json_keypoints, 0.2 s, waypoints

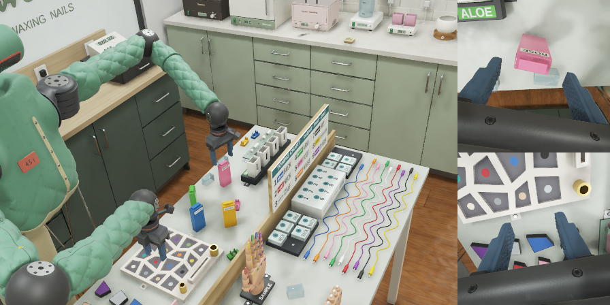R 513 -21 149, 0 0 -100, 98 -21 0, 50. L 543 532 140, 0 0 -100, -49 -87 0, 75. Base. Camera 1162 -902 1246, -31 76 -57, 94 32 -9
{"right": {"points": [513.4, -20.9, 268.8, 478.9, -14.0, 148.8, 547.7, -28.9, 148.8]}, "left": {"points": [543.2, 532.6, 259.5, 519.9, 490.9, 139.6, 566.8, 573.9, 139.5]}, "base": [0.0, 0.0, 0.000]}

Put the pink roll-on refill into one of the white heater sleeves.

{"right": {"points": [513.2, -21.3, 269.0, 478.6, -14.3, 149.0, 547.4, -29.2, 149.0]}, "left": {"points": [544.3, 533.2, 236.4, 520.9, 491.6, 116.4, 567.7, 574.7, 116.4]}, "base": [-0.1, 0.2, 0.000]}
